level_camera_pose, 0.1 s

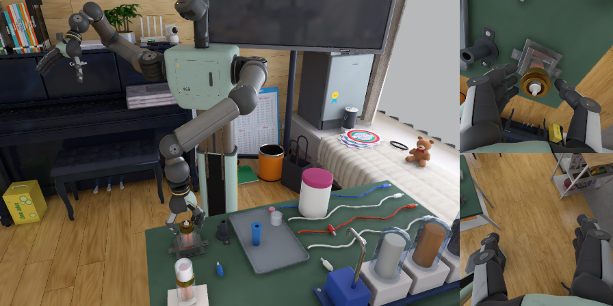R -673 294 1190, -21 73 -65, -97 -24 4, 126, tips 0 -75 145, 23 74 147, 0 74 147, -23 74 147. L -162 731 795, 4 100 2, -81 4 -59, 63, tips 0 41 145, 23 -39 147, 0 -40 147, -23 -39 146. Base. Camera 838, -1 48 87, 100 1 0
R332573548479573435403476504126t500500500i500500500m500500500r500500500 L460683449504600502419504441063t500500500i500500500m500500500r500500500 B500500500

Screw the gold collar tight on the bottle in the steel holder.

L460683449503600504455505411063t500501500i500499500
